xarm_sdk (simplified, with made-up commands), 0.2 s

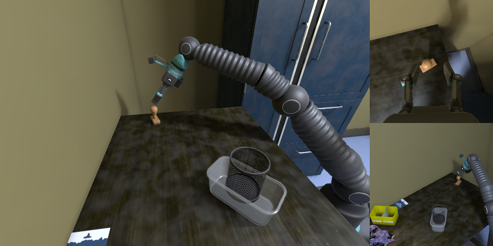R 759 -335 112, 57 -13 -81, -21 -98 0, 57. Camera 715 346 394, -9 -85 -52, -99 12 -3
arm.set_servo_cartesian([759.4, -335.3, 111.6, 179.9, -36.0, -12.2])
arm.set_gripper_position(504)

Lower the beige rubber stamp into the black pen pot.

arm.set_servo_cartesian([766.1, -329.3, 96.6, 179.8, -35.0, -11.5])
